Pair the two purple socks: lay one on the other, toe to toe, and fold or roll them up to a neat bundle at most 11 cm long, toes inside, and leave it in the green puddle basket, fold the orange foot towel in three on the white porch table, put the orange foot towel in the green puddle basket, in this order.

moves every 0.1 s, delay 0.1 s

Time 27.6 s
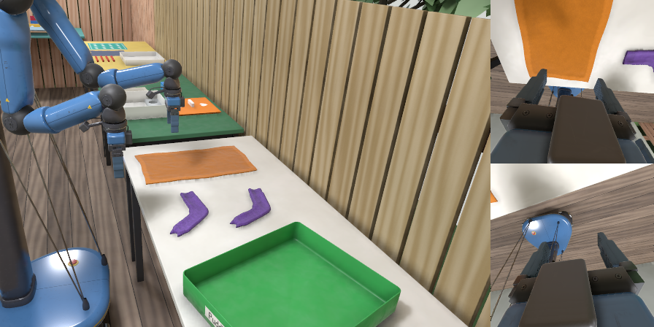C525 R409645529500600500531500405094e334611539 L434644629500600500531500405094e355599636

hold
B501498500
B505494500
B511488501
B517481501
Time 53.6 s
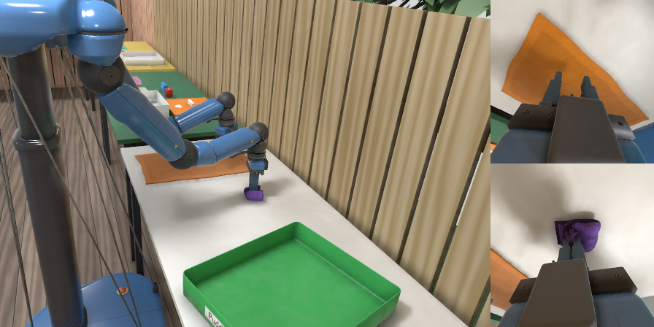C525 R518686587499600500519500402007e457630535 L490674639507600502441506420040e415642612

hold
R499500500500500500540
R499499500500500500540
R500499501500500500540
R500499503500500500540
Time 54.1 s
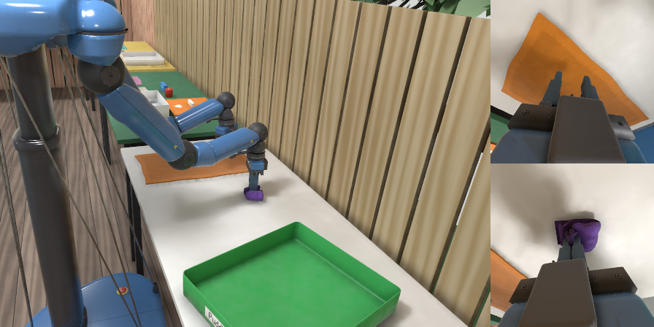C525 R518686587500600499520499402009e457631535 L490674639507600502441506420040e415642612

R499498504500500500540
R499495505500500500540
R499492504500500500540
R499486501500500500536
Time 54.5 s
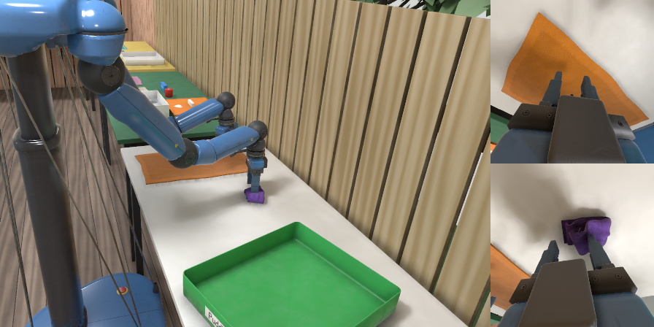C525 R517685589500600499520499402066e457630536 L490674639507600502441506420040e415642612

R500480497
R503481486
R505485476
R504491477
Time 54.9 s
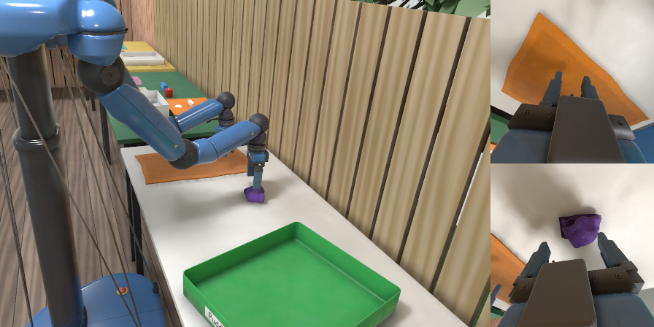C525 R518677585500600499520499402094e457630535 L490674639507600502441506420040e415642612

R503495483
R501498491
hold
hold
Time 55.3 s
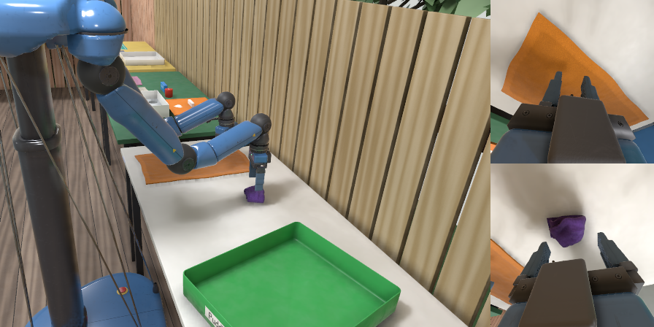C525 R519675578500600500520500402094e457632531 L490674638507600502441506420040e415642612

hold
R501506503
R502513506
R502521507
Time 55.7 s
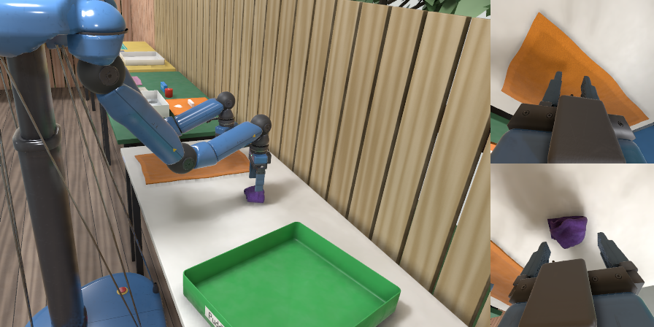C525 R520677579500600499520499402094e457632531 L490674639507600502441506420040e415642612

R502528506
R501530504
R500527501
R500520500
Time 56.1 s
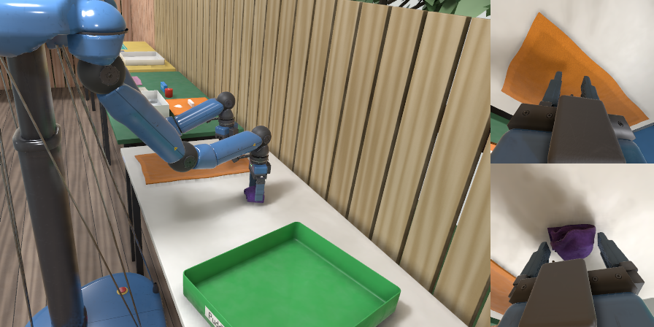C525 R520688582500600499520499402094e458631533 L490674639507600502441506420040e415642612

R499512499
R500505500
hold
hold
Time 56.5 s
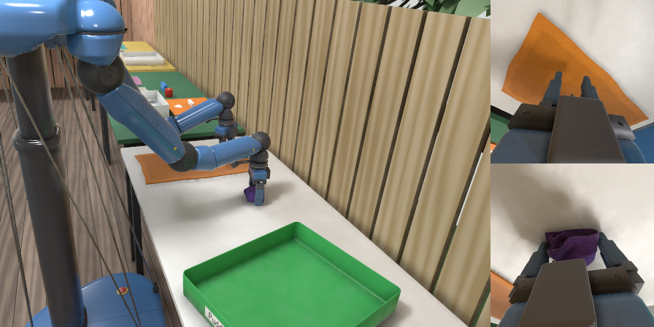C525 R521693582500600500520500402094e458631533 L490674638507600503441506420040e415642612

hold
R499503499499500500490
R499503499499500500490
R499503499499500500490
hold
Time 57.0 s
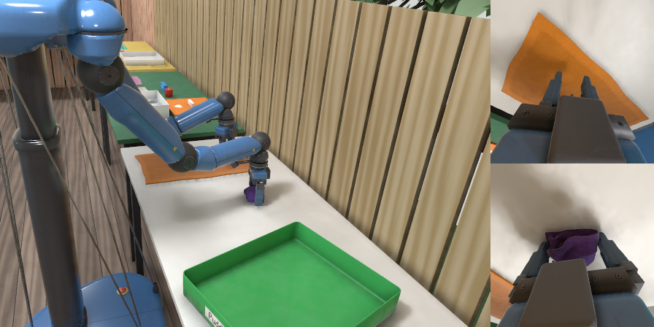C525 R521693582500600501520501402094e458631532 L490674638507600502441506420040e415642612

hold
R499503499498500500490
R499503498498500500490
R499503498499500500490
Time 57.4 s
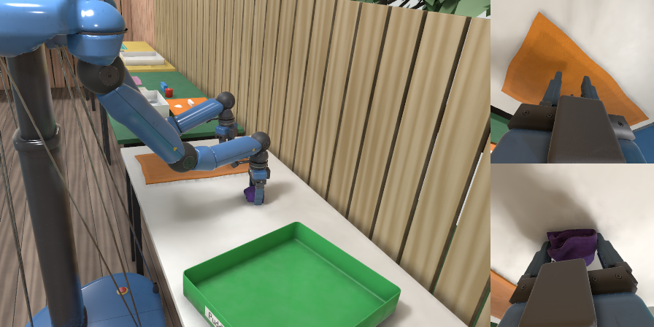C525 R520693582500600500520500402084e458631532 L490674639507600502441506420040e415642612

R499503498499500501490
R500503498499500501490
R500503498499500500490
R499503498499500500490
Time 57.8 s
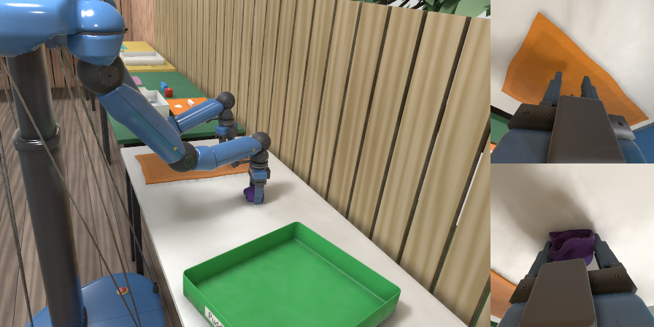C525 R520693582499600501520501402074e458631532 L490674639507600502441506420040e415642612

hold
R500503498498500500490
R500503498498500500490
R499503498499500500490
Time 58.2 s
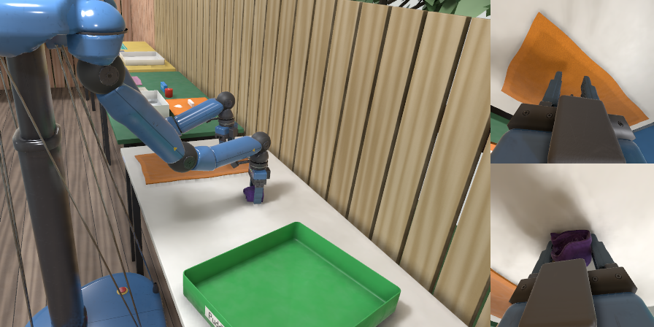C525 R521693582500600501520501402060e458631532 L490674639507600502441506420040e415642612

R499503498499500500490
R499503499499500500490
R499503499499500500490
R499503498499500500490
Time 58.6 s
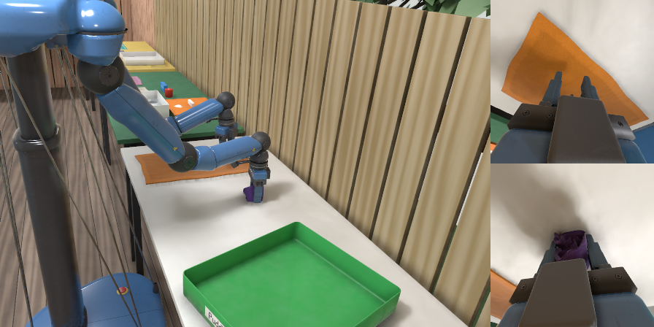C525 R521693582500600501520501402045e458631532 L490674639507600502441506420040e415642612

R499503498499500500490
R499504498499500500490
R499504498499500501493
hold
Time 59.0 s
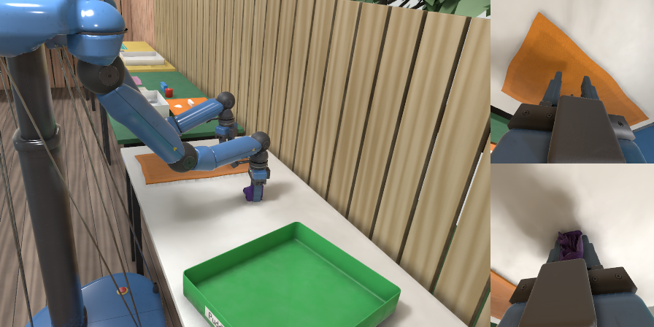C525 R521693582500600501520500402036e458631532 L490674639507600502441506420040e415642612

hold
hold
R499502498
R499498497
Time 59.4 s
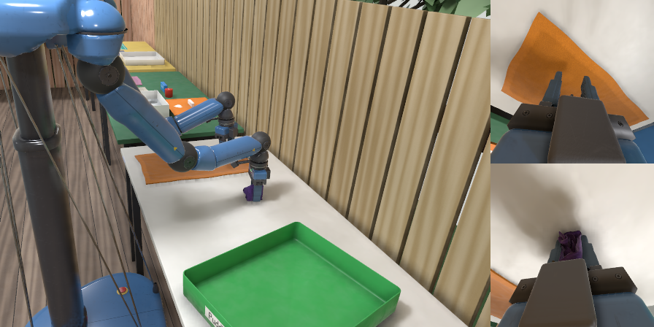C525 R520693582500600500520501402034e458631532 L490674639507600502441506420040e415642612

R499492495
R499484493500501499500
R499476489501501498500
R499482491
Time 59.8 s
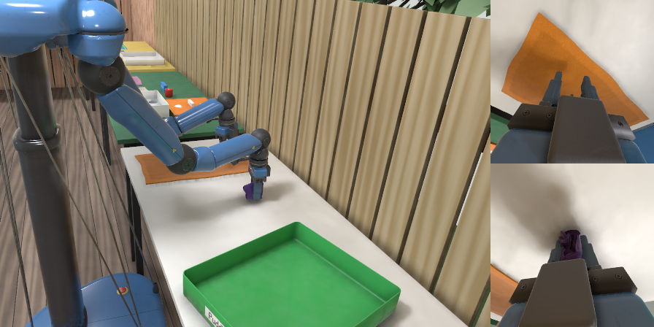C525 R520688580501600500520500402033e457633531 L490674639507600502441506420040e415642612

R499493496
hold
hold
hold
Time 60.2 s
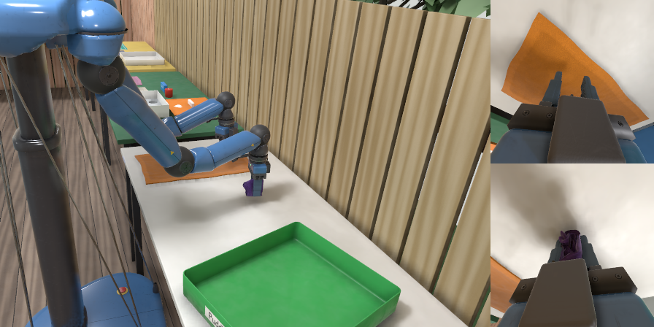C525 R520685578501600501520501402033e456634529 L490674639507600502441506420040e415642612

hold
hold
hold
hold
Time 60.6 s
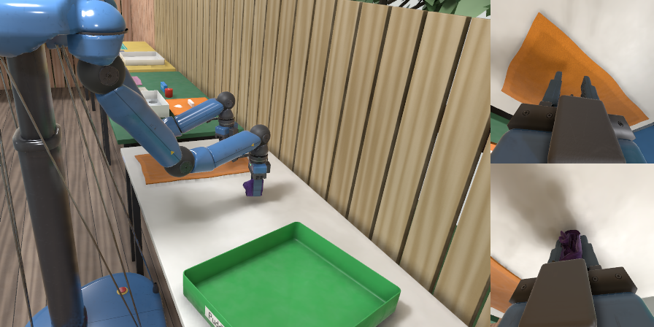C525 R520685578501600501520500402033e456634529 L490674639507600502441506420040e415642612

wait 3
R499496496501500499500
R499492493501501498500
R498487488501502497500
R497482482502502496500
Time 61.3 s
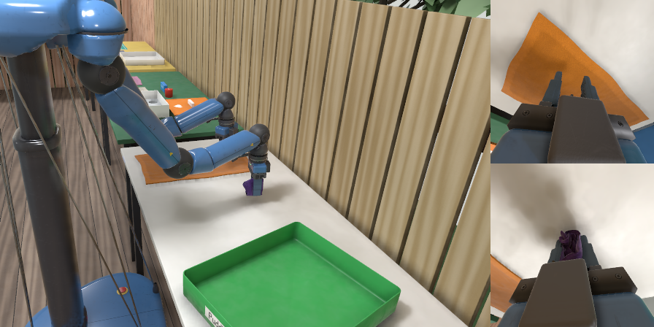C525 R520683576503600502519501402033e455635528 L490674639507600502441506420040e415642612

R497477477503503495500
R497473473504504495500
R496474469503504495500
R495478466502503495500
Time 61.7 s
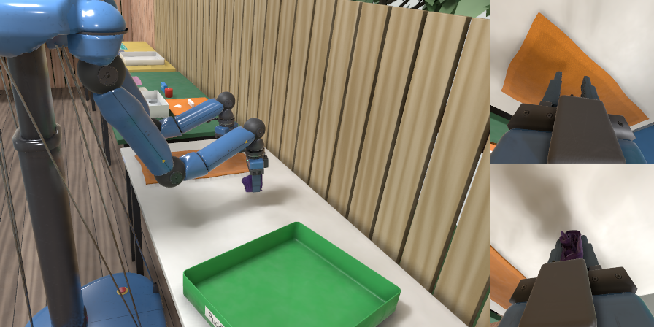C525 R519675568509599505515504401033e449640521 L490674639507600502441506420040e415642612

R495484461502503494500
R495489457501503494500
R494494453499503495500
R494498450498503496500
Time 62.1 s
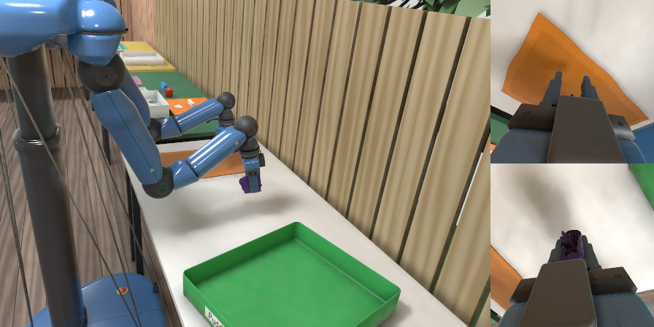C525 R517666549519598509510507401033e442645512 L490674639507600502441506420040e415642612

R494500449498502496500
R494500449497502496500
R494500449496503497500
R494500449496503498500
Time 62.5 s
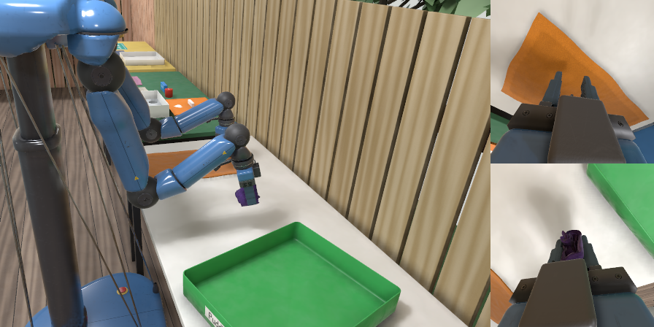C525 R515665530525597506508505400033e433649504 L490674639507600502441506420040e415642612

R494500449496502500500
R494500449496502501500
R494501449496503500500
R494500449496503499500
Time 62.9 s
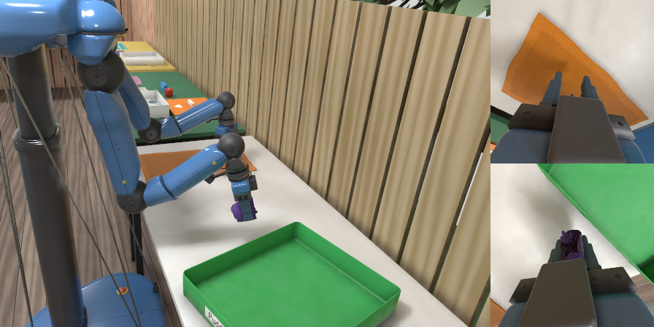C525 R512665504527596500504499400033e428650499 L490674639507600502441506420040e415642612

R494500449496502500500
R494500449496502501500
R494500449497503501500
R495502450498503502500
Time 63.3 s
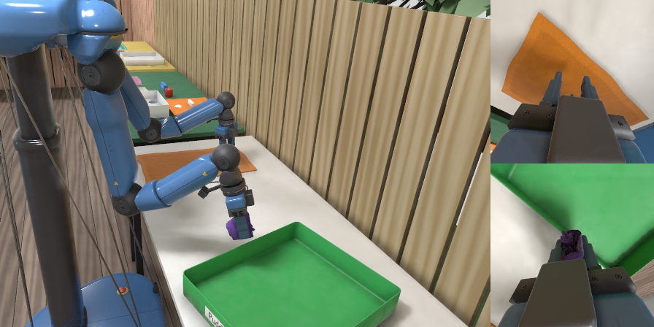C525 R510665484527596495501494400033e426650496 L490674639507600502441506420040e415642612

R496506453499502504500
R496511457500501505500
R497518463501501507500
R498524469502501509500
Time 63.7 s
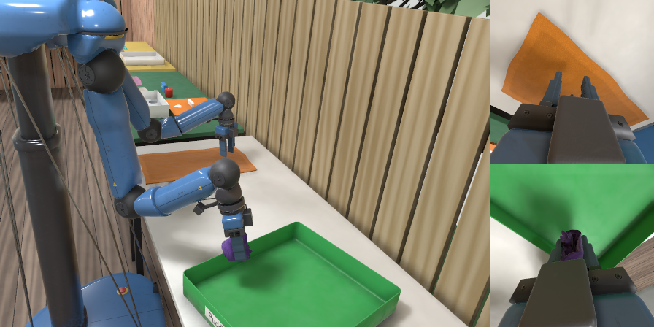C525 R507667462523597492498492400033e429649491 L490674639507600502441506420040e415642612

R499529473503501510500
R499531476504500510500
R499529480504500509500
R499526483502500507500
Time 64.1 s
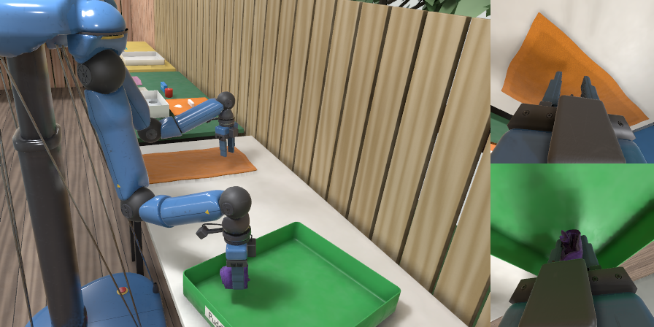C525 R507680448508600497498497400033e436647485 L490674639507600502441506420040e415642612

R500521487501500504500
R500516492
R500510495
R499505497500500500500
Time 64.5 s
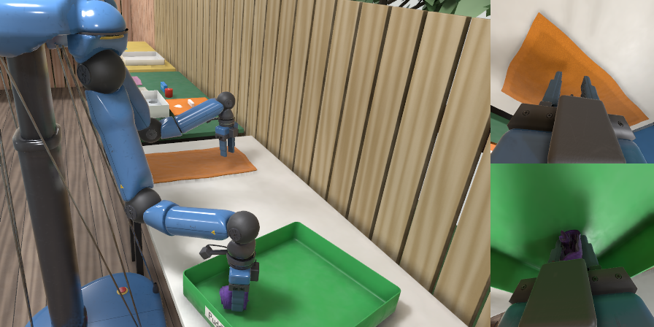C525 R507691442500600500498500400033e439646482 L490674638507600502441506420040e415642612

hold
R500501500
hold
hold
R500500500
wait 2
R500500500500500500540
R500500501500500500540
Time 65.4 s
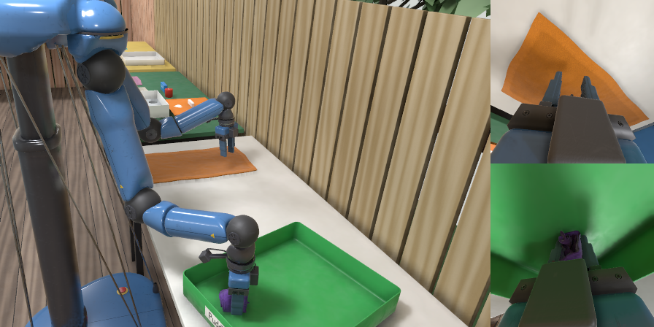C525 R507692441500600500498500400033e439646482 L490674639507600502441506420040e415642612

R500499501500500500540
R500498502500500500540
R500498503500500500530
R500498503
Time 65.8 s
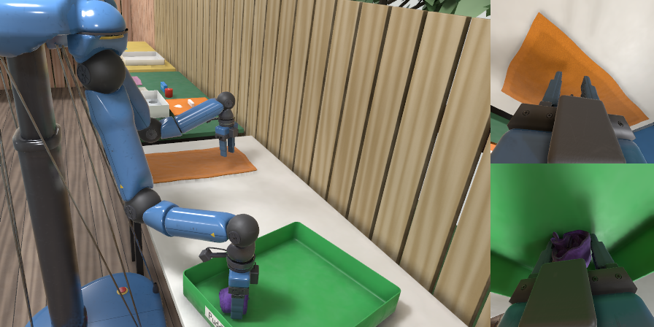C525 R507691442500600500498500400072e439646482 L490674639507600502441506420040e415642612

R500498503
R500497502
R500491502499500499500
R500483502498500498500
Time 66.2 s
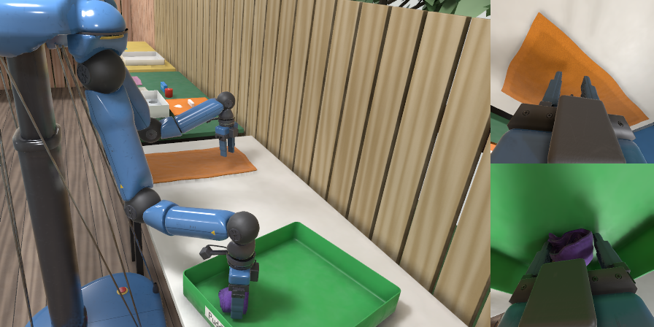C525 R507690443500600500498500400081e439646483 L490674639507600502441506420040e415642612

R498473502497500495500
R495464501496500493500
R491462500494500491500
R489464500493500490500
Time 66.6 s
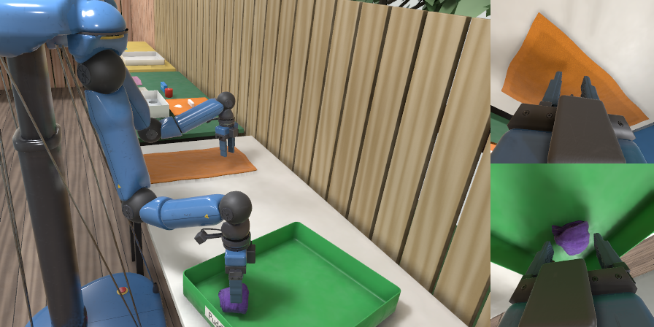C525 R505677443509599494498494400081e436647484 L490674639507600502441506420040e415642612

R490473500495500492500
R493483500497500494500
R497493500
R500499500
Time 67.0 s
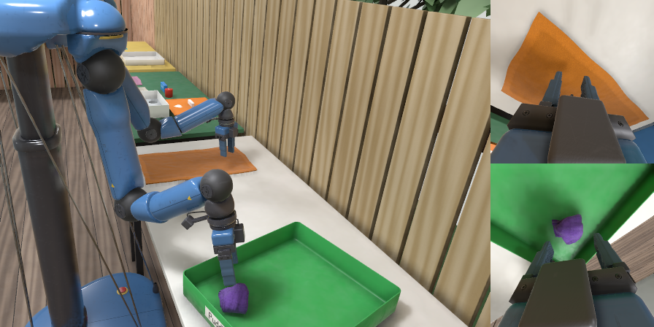C525 R502667443520597488497488401081e430649487 L490674639507600502441506420040e415642612

hold
hold
R501499506499498500460 L501500500500501500500
R502499513499496500500 L502500501500502500500
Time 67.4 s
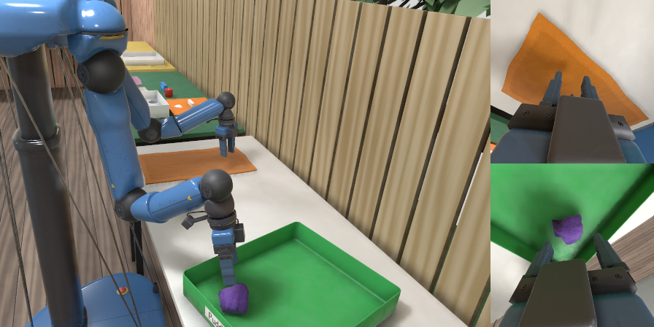C525 R502666444521597488497488401081e430649487 L490674639507600502441506420040e415642612

R505500522499493499500 L504500502500503500500
R507500532499489499500 L506501502500504500500
R509500542499485499500 L509502503500506501500
R511500549500483500500 L510502503500507501500
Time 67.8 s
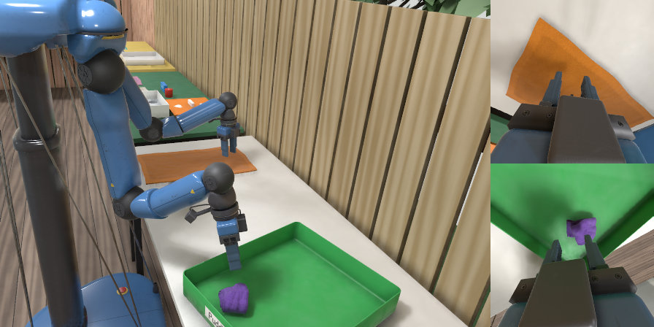C525 R504666455523597489511486402041e428649490 L493675639507600502436506423040e416641613

R512500552500482500500 L510501503500507501500
R512500553500482500500 L510502503500507500500
R512500553500482500500 L511502504500507500500
R512499553500481500500 L510502504500507501500
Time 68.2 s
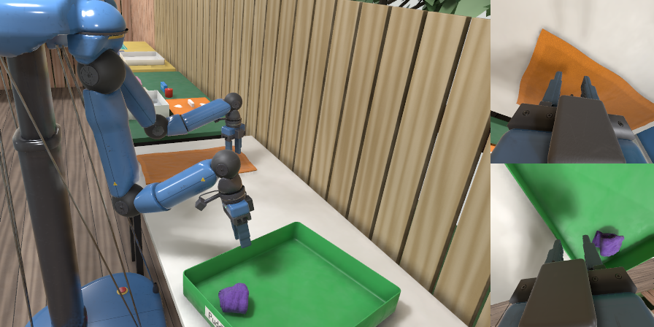C525 R509666476525597494534485407041e426650495 L497675641506600501429505430040e421639614

R512499553500481500500 L510501503500507501500
R512500553499481500500 L510502503500508500500
R512502552499482502500 L511501503500508500500
R512503552499482503500 L510502503500507501500
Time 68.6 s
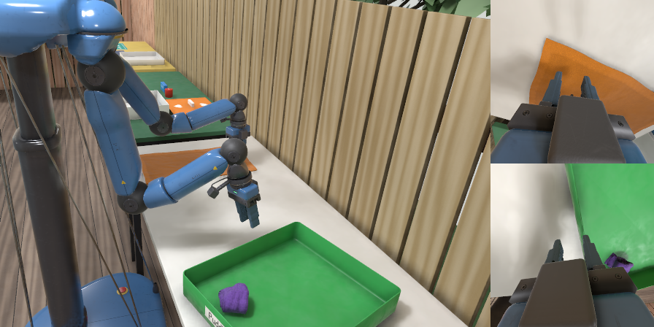C525 R514667502525597500562484423041e429649498 L502676642505600501420504440040e425636616

R512505552499482503500 L511502503500507501500
R512506552499482503500 L511502504500507500500
R512507551499482504500 L510501504500507500500
R511508551498482504500 L510502503500507501500
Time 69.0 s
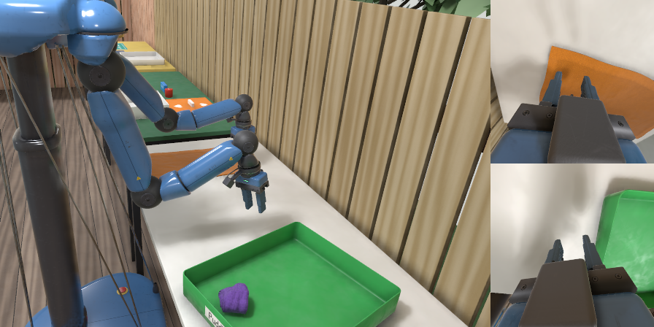C525 R519669526520598504581486443041e437647504 L507677644504600500414503449040e430633618

R511508551498482504500 L511501503500507500500
R512508551498482504500 L510501503500507500500
R512508551498482503500 L510502504501507501500
R511508550498482503500 L510502504501508501500
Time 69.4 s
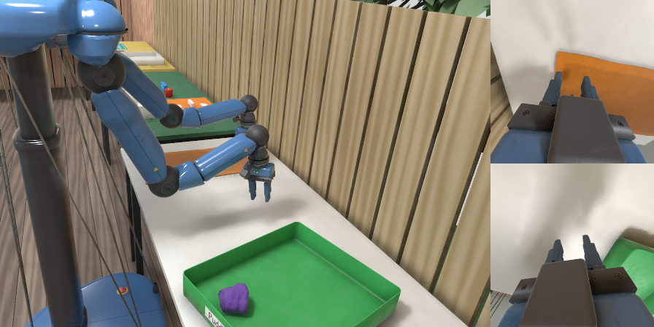C525 R523673546513599504593489465041e447643513 L511678645503600500410503457040e434629619

R511508550498482504500 L511501503500508500500
R512507551498482504500 L511502503500507500500
R512507550498482503500 L510502503500507501500
R511507548498483503500 L510501503500507501500
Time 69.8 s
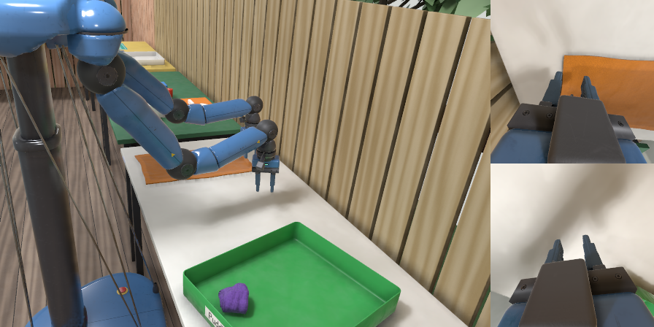C525 R528677572505600502600495496041e458634526 L516680647501600500405501470040e439624621

R510506543498485503500 L509501503500506500500
R509505535499488502500 L506501502500505500500
R506503524500492501500 L504500502500503500500
R503501515500495501500 L502500501500502500500
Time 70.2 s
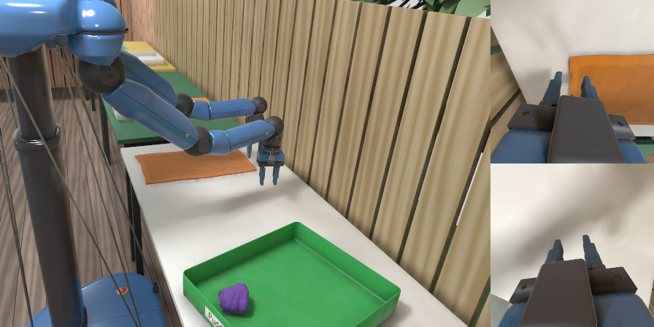C525 R532680589501600500598500518041e468620539 L520680648500600500402500478040e444619622

R502500506500497500500 L501499500
R501500501
hold
hold
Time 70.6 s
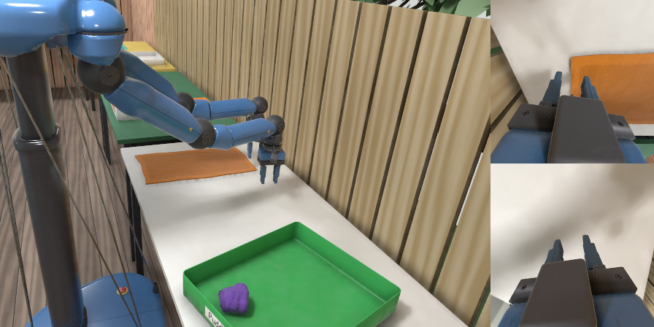C525 R533680592500600500598500521041e470615543 L520680649501600500402500480040e444618623

L500500500 B500501501
B503509509
B508523523
B513537537
B516545545
